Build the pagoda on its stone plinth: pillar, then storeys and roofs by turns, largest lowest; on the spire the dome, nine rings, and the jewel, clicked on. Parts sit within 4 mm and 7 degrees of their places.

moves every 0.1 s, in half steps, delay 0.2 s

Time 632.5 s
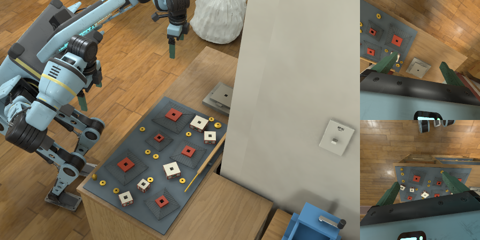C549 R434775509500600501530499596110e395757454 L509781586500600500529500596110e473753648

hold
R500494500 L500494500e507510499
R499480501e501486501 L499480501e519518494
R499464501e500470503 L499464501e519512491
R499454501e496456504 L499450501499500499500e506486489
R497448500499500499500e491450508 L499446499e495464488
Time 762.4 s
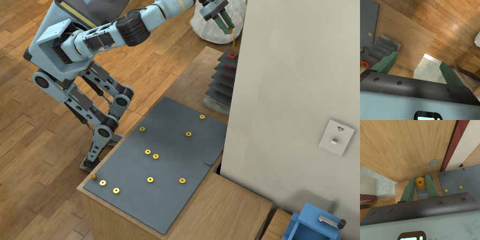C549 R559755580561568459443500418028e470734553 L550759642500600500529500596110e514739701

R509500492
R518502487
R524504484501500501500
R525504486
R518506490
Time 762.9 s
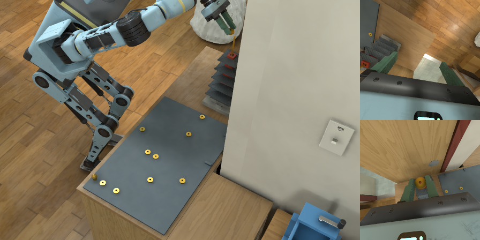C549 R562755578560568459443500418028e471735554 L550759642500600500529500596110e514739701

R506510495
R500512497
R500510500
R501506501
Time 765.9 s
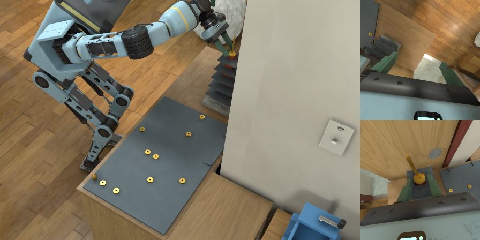C549 R558779579560568459443500418039e473744547 L550759643500600500529500596110e514739701

R450502432500508500495
R450526414500508500500e457502428
R452550417501510501500
R461580433500512503500
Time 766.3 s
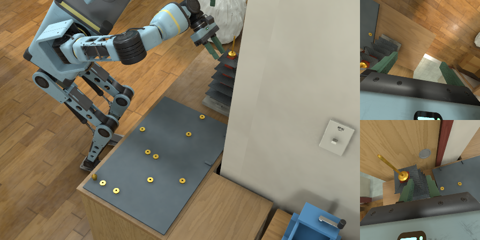C549 R548781567559568456440501420033e465743534 L550759642500600500529500596110e514738701

R470604449499512501500
R477618462500512500500
R482620471500512500500e509554486
R483620475500512500500e510554491
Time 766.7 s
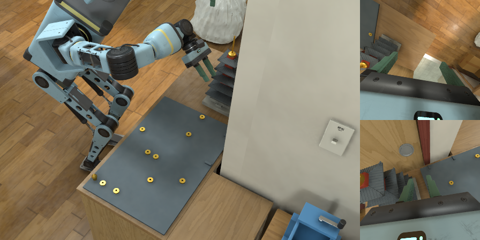C549 R540805554553569451432501427033e462752525 L550759642500600500529500596110e514738701

R484616479500510500500e509552492
R487602482500506500500
R492584488500504500500
R496556493
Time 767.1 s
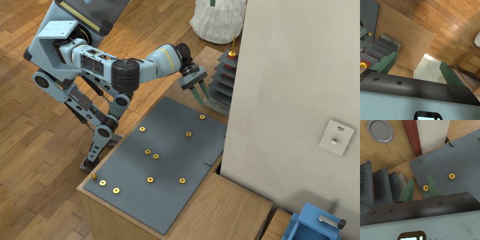C549 R537827550550569448428500431033e464764523 L550759642500600500529500596110e514738701

R499534499
R499516501
R499510501
hold
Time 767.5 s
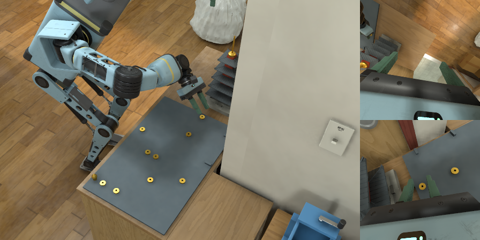C549 R537836549550569447427500432033e465769523 L550759642500600500529500596110e514738701

hold
hold
R501514499
R501532499
R500540500e509514510
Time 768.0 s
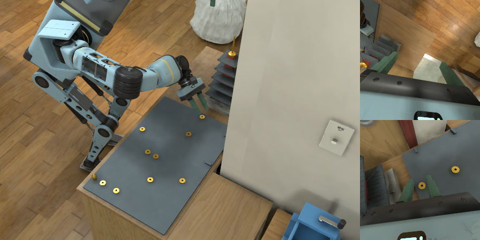C549 R537837549550569447427501432033e465770523 L550759643500600500529500596110e514738701

R501536501e509512510
R501524501e507514507
R497516500e501512499
hold
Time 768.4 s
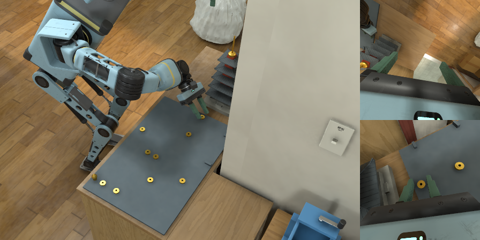C549 R537844549550569447427500432033e467774525 L550759643500600500529500596110e514738701

hold
R500502500
R500502500501502501479
hold
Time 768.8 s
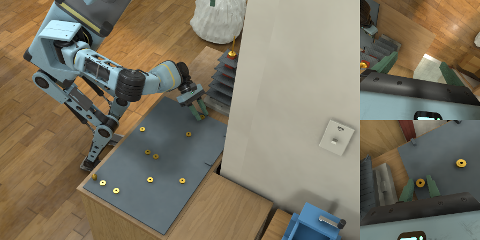C549 R537845549550569447427500432033e467774525 L550759643500600500529500596110e514739700

R500502500500500500500
hold
hold
hold
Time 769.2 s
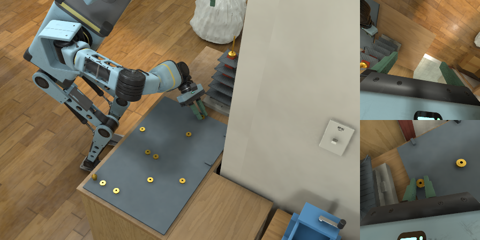C549 R537845549549569447426500432020e467774525 L550759642500600500529500596110e514739700

R500486500
R500466500
R507434505500498500500
R511410512500496500500e493446498
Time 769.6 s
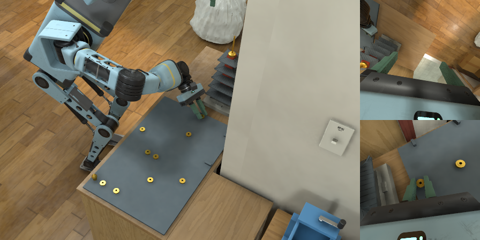C549 R537840549549569447427500432020e467772524 L550759642500600500529500596110e514739700

R516390518500494500500
R520380525500492500500
R521376527500492500500e495440512
R521378527499492501500e495434518
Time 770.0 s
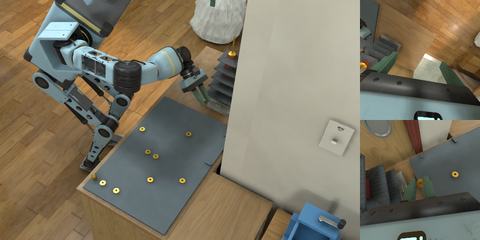C549 R540819553552569450430501429020e465760525 L550759643500600500529500596110e514739700

R523376528500492500500
R522382531500492500500
R524378532499492499500
R526380535499490499500
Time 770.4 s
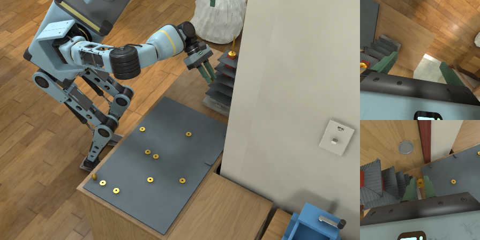C549 R545792559555569453434500425020e464748529 L550759643500600500529500596110e514739701

R533386546500490500500e509450551
R541394555500492500500e515454565
R543412560499492499500e522466572
R541432557499492499500
